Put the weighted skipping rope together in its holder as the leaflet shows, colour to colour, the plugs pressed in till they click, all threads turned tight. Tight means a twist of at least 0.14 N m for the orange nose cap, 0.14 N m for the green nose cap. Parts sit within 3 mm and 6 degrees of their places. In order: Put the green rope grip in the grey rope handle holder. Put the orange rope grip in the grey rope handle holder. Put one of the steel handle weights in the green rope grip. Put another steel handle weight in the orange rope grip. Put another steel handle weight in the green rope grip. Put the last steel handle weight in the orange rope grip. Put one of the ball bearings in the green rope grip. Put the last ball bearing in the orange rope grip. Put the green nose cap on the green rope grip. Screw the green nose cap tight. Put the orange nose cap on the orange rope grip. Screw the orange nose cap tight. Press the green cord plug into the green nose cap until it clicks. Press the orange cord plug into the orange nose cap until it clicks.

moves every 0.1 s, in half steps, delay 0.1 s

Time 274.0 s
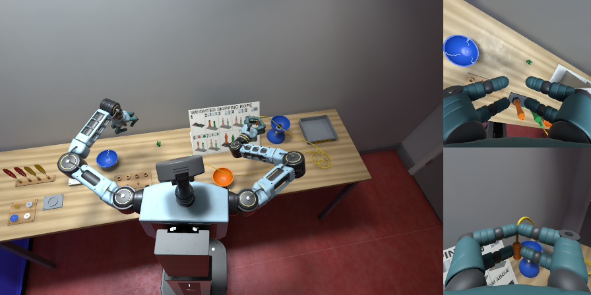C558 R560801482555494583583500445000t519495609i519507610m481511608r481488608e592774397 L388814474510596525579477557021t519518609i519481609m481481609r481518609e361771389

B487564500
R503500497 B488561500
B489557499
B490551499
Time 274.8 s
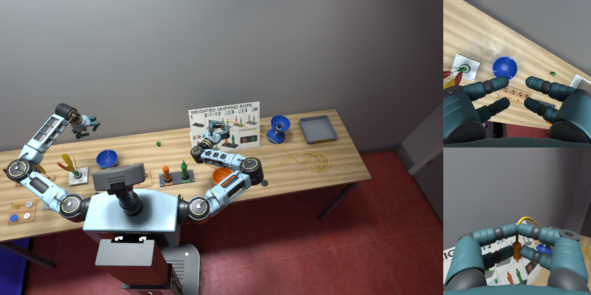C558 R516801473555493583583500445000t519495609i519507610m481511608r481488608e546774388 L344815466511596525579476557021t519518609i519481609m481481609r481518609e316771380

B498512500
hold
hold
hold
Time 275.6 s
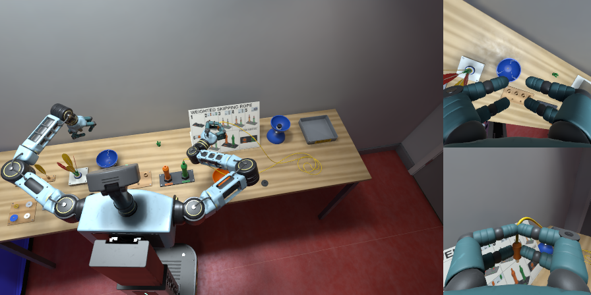C558 R513801472555493583583500445000t519495609i519507610m481511608r481488608e540774387 L341814465511596525579477557021t519518609i519481609m481481609r481518609e310771379

hold
hold
hold
hold
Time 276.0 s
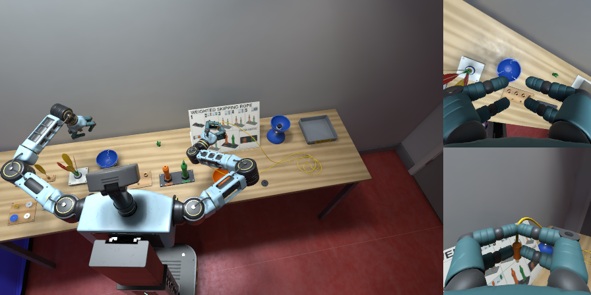C558 R513801472555494583583500445000t519495609i519507610m481511608r481488608e540774387 L341814465511596525579477557021t519518609i519481609m481481609r481518609e310771379

hold
B499503500
B497512500
B495524500
B492535500
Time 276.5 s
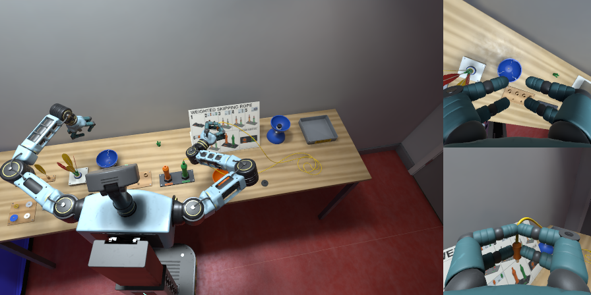C558 R511802472555494583583500445000t519495609i519507610m481511608r481488608e539774387 L340814465510596525579477557021t519518609i519481609m481481609r481518609e308771379

B490545501
B487553501
B486559500
B485562500
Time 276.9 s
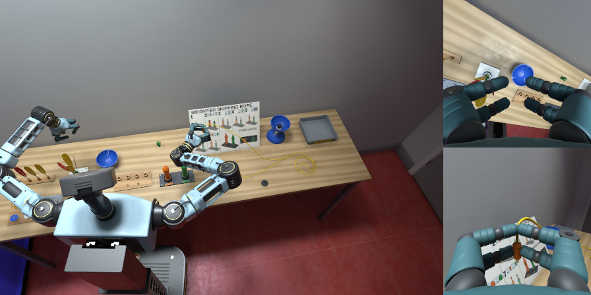C558 R491801467555494583583500445000t519495609i519507610m481511608r481488608e521774383 L319815460510596525579477557021t519518609i519481609m481481609r481518609e291771375

B486563500
B486562501
B486559501
B487554501
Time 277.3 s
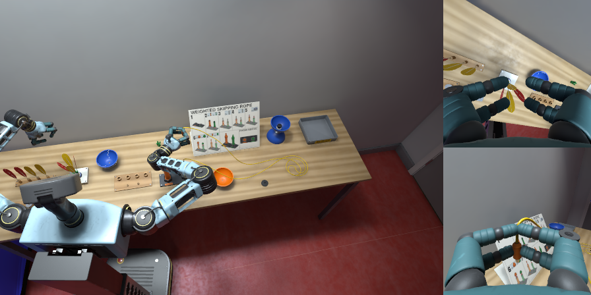C558 R462801461555493583583500445000t519495609i519507610m481511608r481488608e490774376 L290815453511596525579477557021t519518609i519481609m481481609r481518609e259771367

B489546500
B492537500
B494527500
B497515500
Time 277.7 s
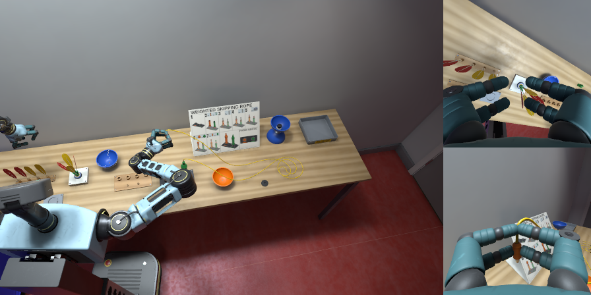C558 R446801457555493583583500445000t519495609i519507610m481511608r481488608e476774373 L274815449511596525579476557021t519518609i519481609m481481609r481518609e246771364

hold
hold
hold
hold
